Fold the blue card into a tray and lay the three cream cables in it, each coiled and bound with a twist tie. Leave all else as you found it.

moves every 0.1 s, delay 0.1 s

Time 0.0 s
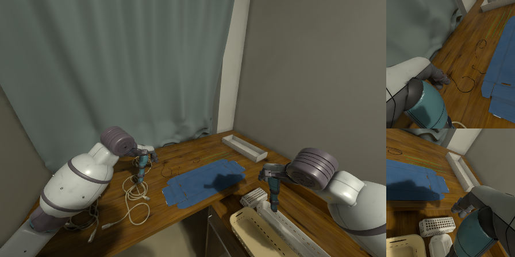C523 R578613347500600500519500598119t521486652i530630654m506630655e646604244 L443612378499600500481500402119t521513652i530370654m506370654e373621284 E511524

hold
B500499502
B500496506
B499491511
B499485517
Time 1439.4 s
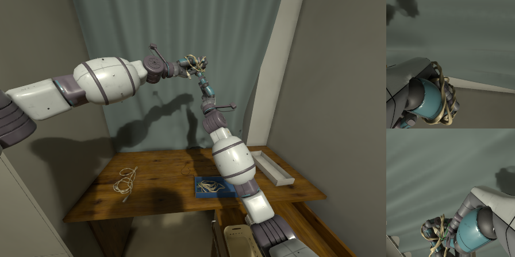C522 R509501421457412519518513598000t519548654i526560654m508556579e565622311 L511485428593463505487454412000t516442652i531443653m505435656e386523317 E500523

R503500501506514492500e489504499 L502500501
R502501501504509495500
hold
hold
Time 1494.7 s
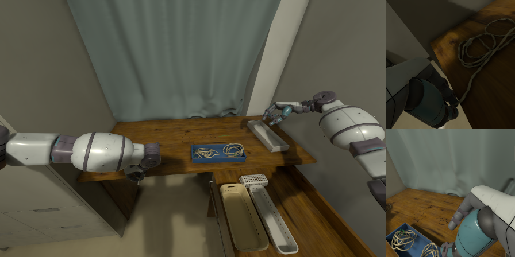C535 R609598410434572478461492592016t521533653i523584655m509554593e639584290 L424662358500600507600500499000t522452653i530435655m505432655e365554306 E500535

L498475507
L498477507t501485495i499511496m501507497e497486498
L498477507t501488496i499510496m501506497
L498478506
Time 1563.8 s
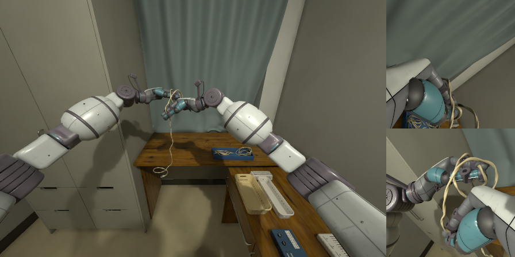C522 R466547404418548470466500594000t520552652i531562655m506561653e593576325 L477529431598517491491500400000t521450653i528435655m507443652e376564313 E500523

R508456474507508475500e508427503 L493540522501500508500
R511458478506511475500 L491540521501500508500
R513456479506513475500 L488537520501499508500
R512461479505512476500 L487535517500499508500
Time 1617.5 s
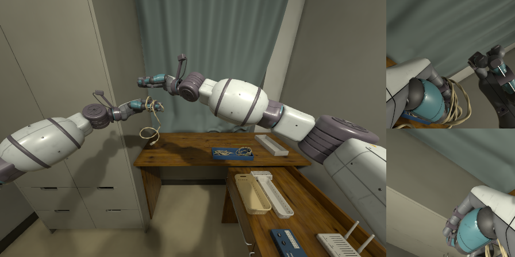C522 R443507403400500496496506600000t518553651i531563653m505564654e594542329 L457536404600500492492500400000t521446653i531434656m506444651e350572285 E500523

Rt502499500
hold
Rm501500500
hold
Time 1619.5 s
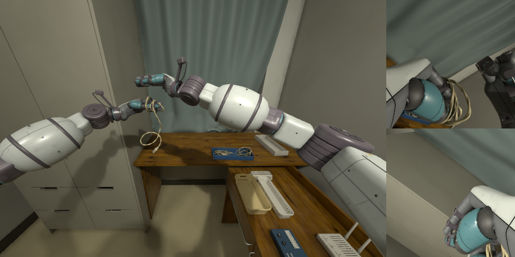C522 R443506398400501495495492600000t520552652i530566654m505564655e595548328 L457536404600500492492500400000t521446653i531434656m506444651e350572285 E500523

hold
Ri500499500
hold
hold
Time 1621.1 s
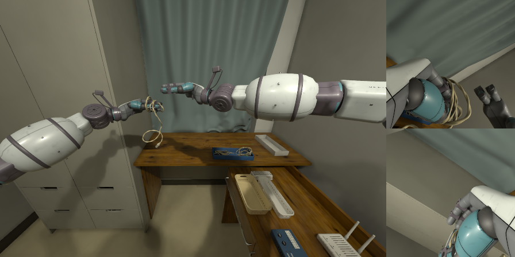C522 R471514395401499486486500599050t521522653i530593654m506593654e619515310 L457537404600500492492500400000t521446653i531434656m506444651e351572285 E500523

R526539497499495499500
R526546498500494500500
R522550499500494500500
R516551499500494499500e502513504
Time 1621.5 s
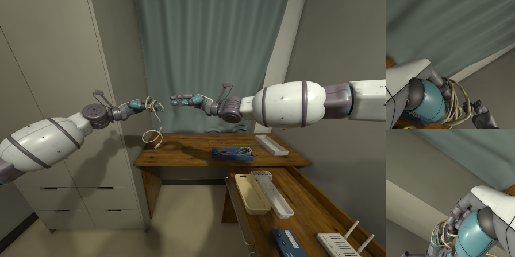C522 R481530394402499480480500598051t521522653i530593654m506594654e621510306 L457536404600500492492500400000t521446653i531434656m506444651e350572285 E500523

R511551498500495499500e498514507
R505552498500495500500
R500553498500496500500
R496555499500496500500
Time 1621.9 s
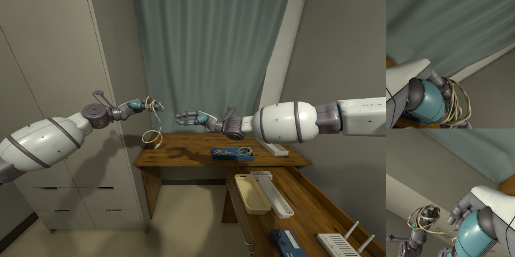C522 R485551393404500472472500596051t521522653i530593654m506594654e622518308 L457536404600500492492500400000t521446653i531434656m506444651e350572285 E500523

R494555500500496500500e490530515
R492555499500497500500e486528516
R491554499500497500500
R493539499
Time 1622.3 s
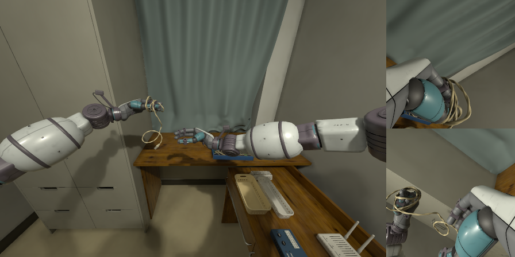C522 R483572392405500468468500595051t521522653i530593654m506594654e618530314 L457536404600500492492500400000t521446653i531434656m506444651e350572285 E500523

R497518499
R500501500500500500500
hold
hold
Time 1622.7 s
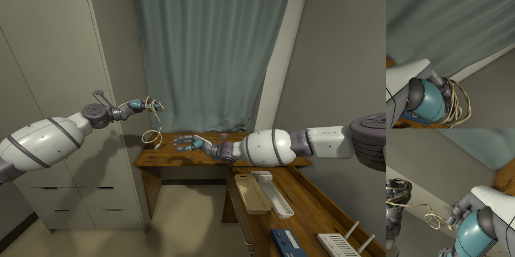C522 R481582392406500466466500594051t521522653i530593654m506594654e615536317 L457536404600500492492500400000t521446653i531434656m506444651e350572285 E500523

hold
hold
hold
hold
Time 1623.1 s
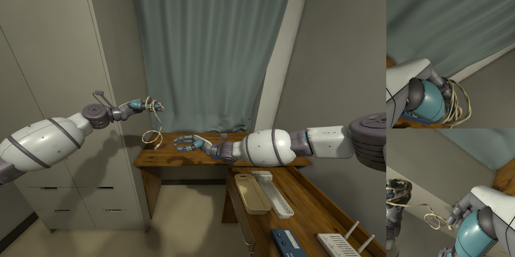C522 R481582392406500466466500594051t521522653i530593654m506594654e615536317 L457537404600500492492500400000t521446653i531434656m506444651e350572285 E500523

hold
hold
hold
hold
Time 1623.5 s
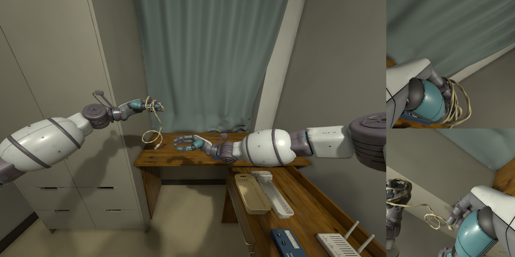C522 R481582392406500466466500594051t521522653i530593654m506594654e615536317 L457536404600500492492500400000t521446653i531434656m506444651e350572285 E500523

hold
hold
hold
hold
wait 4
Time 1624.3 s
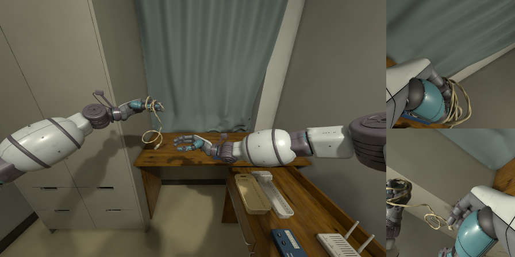C522 R481582392406500466466500594051t521522653i530593654m506594654e615536317 L457537404600500492492500400000t521446653i531434656m506444651e350572285 E500523

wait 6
R497501501499507502500t500504500i500499500m500498500
R494502502499515505500t500506500i500496500m500496500
R494504501498517506500t500506500m500496500
R495502501498516505500t500505500i500496500m500496500e516558488
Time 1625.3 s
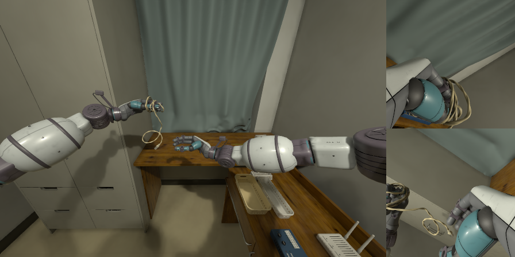C522 R480582393402496479479500598044t521526653i530590654m506591654e619544315 L457537404600500492492500400000t521446653i531434656m506444651e351572285 E500523

R495500501499514505500i500496500m500496500e509549490
R493502500499513505500t500499500i500501500m500501500e502536494
R493503501498513505500t500505499i500498500m500499500e496513501
R492502502498515505500t500501500i500499500m500498500e489496508
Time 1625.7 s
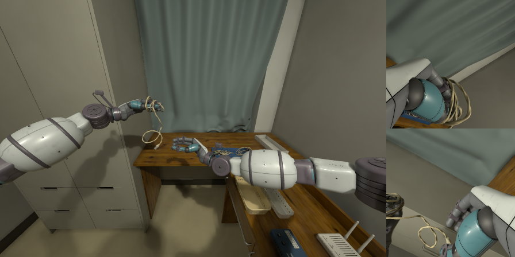C522 R477583395401489498498501600039t521529653i530588654m506588654e623564311 L457536404600500492492500400000t521446653i531434656m506444651e350572285 E500523

R492504503498517505500t500504500m500499500e484493512
R490504503498518505500t501510498i499494499m500496499e480497514
R490504503498517505500t500499500i500500501m500499500e478502515
R488503503499515505500
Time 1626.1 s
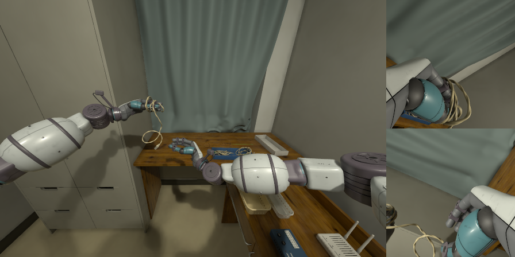C522 R475583397403483519518504598032t522534653i530585654m506587654e618563316 L457537404600500492492500400000t521446653i531434656m506444651e350572285 E500523

R488502503499513504500i500502501
R486500503499510503500
R484499503499507502500
R483499504500505502500
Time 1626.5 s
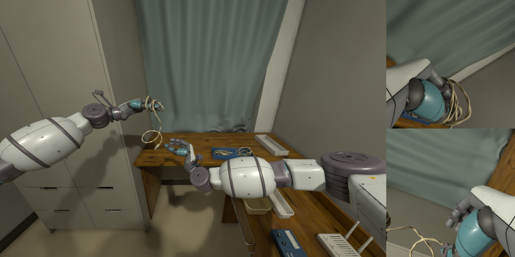C522 R470584398409478536536507593034t521531653i530586655m506586654e609565320 L457536404600500492492500400000t521446653i531434656m506444651e350572285 E500523

R483498505e481500509
R483498505
R483497505
R488499503
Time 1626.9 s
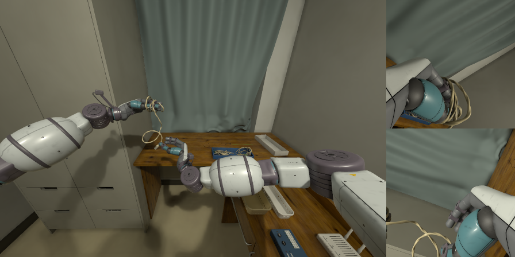C522 R462583401412477540540508591035t521531653i530585655m506586654e601566324 L457536404600500492492500400000t521446653i531434656m506444651e350572285 E500523

R495499501
R499499500
hold
hold
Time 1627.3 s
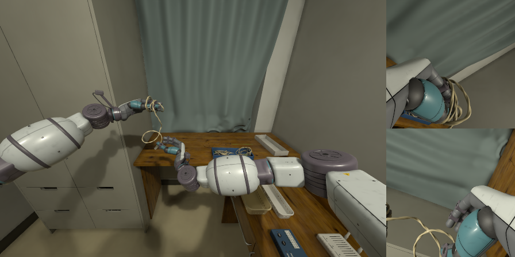C522 R460583402412477540540508591035t521531653i530585655m506586654e598567326 L457536404600500492492500400000t521446653i531434656m506444651e350572285 E500523

hold
Rt500502500i500496499m500498500
Rt500505500i500494499m500496500
Ri500494500m500496500
Rt500504500m500496500
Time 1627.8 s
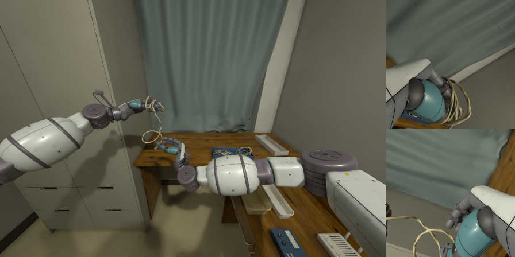C522 R460583402412477540540508591031t521532653i530582654m506584654e598567326 L457536404600500492492500400000t521446653i531434656m506444651e350572285 E500523

Rt500503500i500496500m500496500
Rt500503500i500495500m500496500
Rt500503500i500495500m500496500
Rt500504500i500495500m500496500
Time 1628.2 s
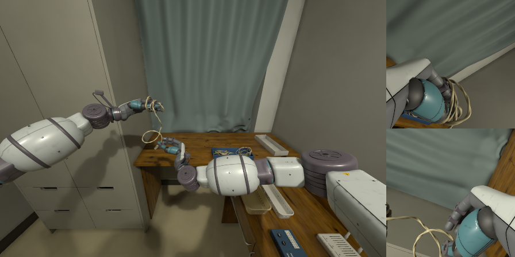C522 R460583402412477540540508591022t522536653i530578655m506579654e598567326 L457536404600500492492500400000t521446653i531434656m506444651e350572285 E500523

Rt500504500i500495500m500496500
Rt500504500i500495500m500496500
Rt500504500i500495500m500496500
Rt499504500i500494500m500496500
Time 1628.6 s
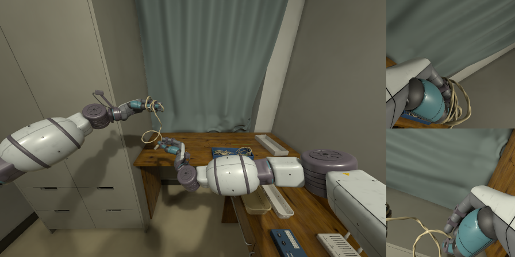C522 R460583402412477540540508591011t522541653i530571655m506574654e598567326 L457536404600500492492500400000t521446653i531434656m506444651e350572285 E500523

Rt499504500i500494500m500496500
Rt500504500i500494500m500496500
Rt500505500i500494499m500495500
Rt500505500m500495500
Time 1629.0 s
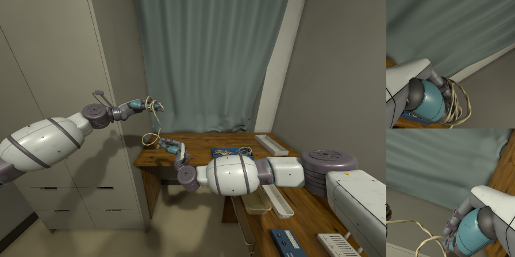C522 R460583402412477540540508591002t521545653i530565655m506569654e598567326 L457536404600500492492500400000t521446653i531434656m506444651e350572285 E500523

Rt500507500m500495500
Rt500502499m500495500
Rt500505499i500496499m500499500
Rt501512496i500492497m500497498
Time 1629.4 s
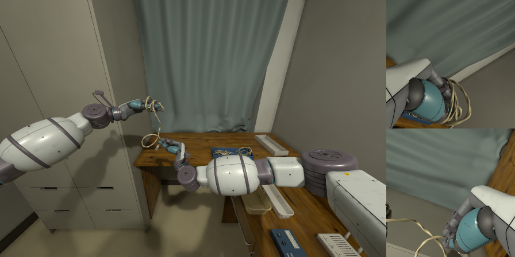C522 R460583402412477540540508591000t521546655i530564655m506565655e598567326 L457536404600500492492500400000t521446653i531434656m506444651e350572285 E500523

Rt501519494i499489496m500495497
Rt502523493i499487495m500493497
Rm500494497
hold
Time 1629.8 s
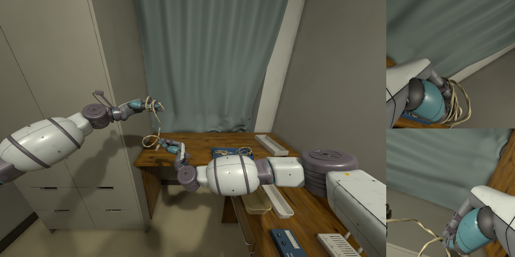C522 R460583402412477540540508591000t521546654i530561654m506563654e598567326 L457536404600500492492500400000t521446653i531434656m506444651e350572285 E500523

hold
hold
Rt503521493
hold
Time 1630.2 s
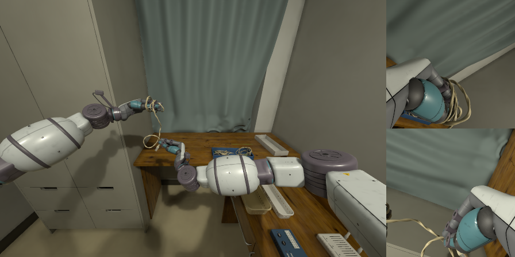C522 R460583402412477540540508591000t520548654i530560654m506563654e598567326 L457536404600500492492500400000t521446653i531434656m506444651e350572285 E500523

hold
hold
hold
hold
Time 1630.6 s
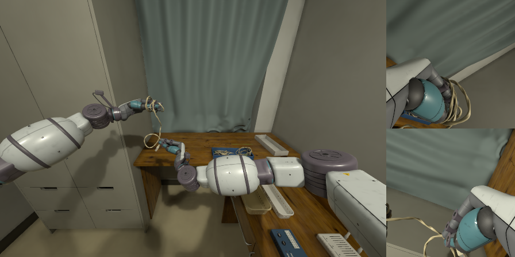C522 R460583402412477540540508591000t520549654i530559654m505563654e598567326 L457536404600500492492500400000t521446653i531434656m506444651e350572285 E500523

hold
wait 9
R500494507501489495500 L506483502
R500488514502479491500e520474495 L512467505500501501500
R503483519503474489500 L516456506
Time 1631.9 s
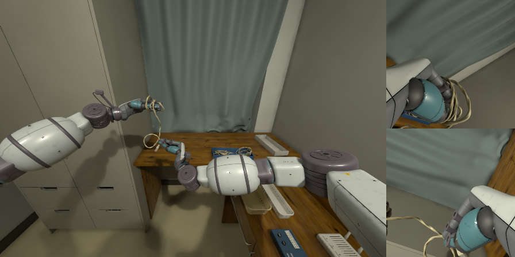C522 R459582402409479535535507593000t520549654i530559654m505563654e600565325 L458535404600500492492500400000t521446653i531434656m506444651e351571286 E500523

R503488517502474488500 L516463506500500502500e508474515
R502491513501481490500 L510473504e505479509
R502494508501489494500e507519494 L505483502
R497498503501493496500e503531495 L502492501
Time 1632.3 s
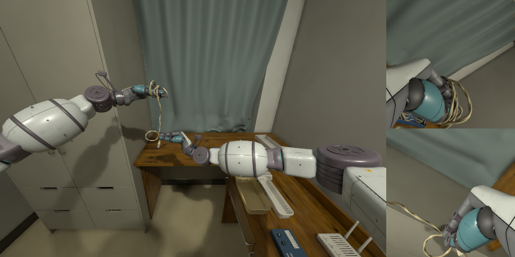C522 R459577408400492503503501600000t519549654i530559654m505563654e605561323 L463519406600502491491500400000t521446653i531434656m506444651e353561292 E500523

R492495500501492498500 L502491502
R495490502501492498500 L503488502
R506500508500496497500e488568485 L504491501500500501500
R509502512500498497500e486553487 L504491501
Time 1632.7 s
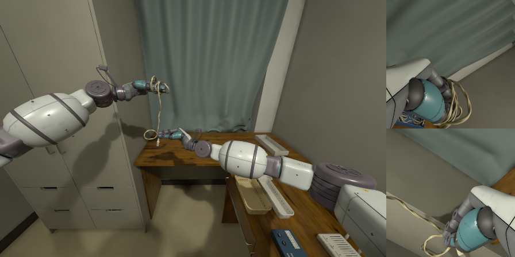C522 R457575407400497491491500600000t519549654i530559654m505563654e605580320 L464515407600502491491500400000t521446653i531434656m506444651e355559294 E500523

R505498508501496497500 L503489501
R500496508501493497500 L504488499
R500493516501490495500 L508483496500500501500
R501488526501490494500 L514481489
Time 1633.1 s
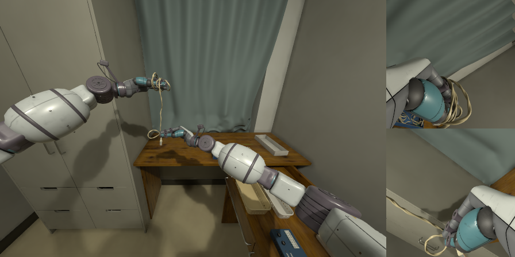C522 R459575412401502485485500599000t519549654i530559654m505563654e597598316 L466511408600503491491500400000t521446653i531434656m506444651e356556296 E500523

R504486535501496496500 L517488478
R505488540501503497500 L516501468e486489484
R504484542501508495500 L513510462500500501500
R502476541501511491500e495453519 L510517461501500503500
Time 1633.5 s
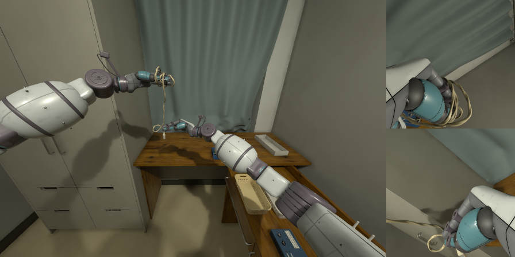C522 R461571424403508478478500597000t519549654i530559654m505563654e585596321 L472507399600503491491500400000t521446653i531434656m506444651e353551292 E500523

R501469539502511487500e498437520 L506525463501500504500
R501463536502510483500 L503532468500500506500
R502458532502509479500 L500539473500500507500
R503454526502508476500 L497541479501501507500
